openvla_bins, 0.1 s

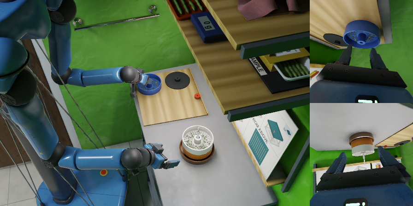R 53 213 1324, 60 7 80, -65 -55 54, 94. L -53 -120 1690, 31 5 95, -90 -29 32, 54. Base. Camera 1258, -4 -67 -74

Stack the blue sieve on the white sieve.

128 128 128 128 128 128 255 129 128 133 128 128 127 147 128 128 128
